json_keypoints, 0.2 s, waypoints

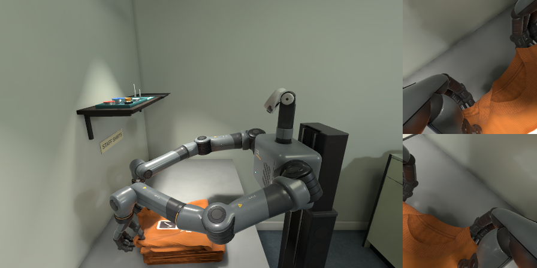R 684 -60 91, -53 9 -85, 85 4 -53, 31, tips 17 23 123, 26 70 124, 6 70 125, -15 70 121. L 672 114 89, -54 -6 -84, -84 7 53, 30, tips 17 -23 124, 26 -70 124, 6 -70 125, -15 -70 121. Base. Camera 429 732 722, -4 -95 -29, -100 5 -2
{"right": {"points": [747.7, -70.3, 192.9, 663.0, -60.9, 104.8, 705.9, -59.0, 78.2], "thumb": [16.9, 23.2, 123.5], "index": [25.7, 70.3, 124.2], "middle": [5.6, 70.3, 124.6], "ring": [-14.7, 70.1, 120.6]}, "left": {"points": [736.8, 121.5, 190.3, 651.3, 115.7, 102.7, 693.5, 112.2, 76.1], "thumb": [17.0, -23.5, 123.8], "index": [25.6, -70.1, 124.4], "middle": [5.6, -69.8, 124.7], "ring": [-14.6, -69.7, 121.4]}, "base": [0.0, 0.0, 0.000]}

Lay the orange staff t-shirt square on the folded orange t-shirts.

{"right": {"points": [749.3, -70.9, 193.7, 666.3, -61.6, 104.0, 709.6, -59.8, 78.2], "thumb": [16.8, 23.4, 123.5], "index": [26.1, 70.3, 124.2], "middle": [5.6, 70.9, 123.8], "ring": [-14.4, 70.2, 120.6]}, "left": {"points": [738.9, 121.8, 191.2, 655.3, 115.8, 101.8, 697.7, 112.2, 76.1], "thumb": [17.1, -23.2, 124.1], "index": [25.7, -69.8, 124.4], "middle": [5.6, -69.7, 124.8], "ring": [-14.3, -69.8, 121.4]}, "base": [0.2, 0.0, 0.000]}
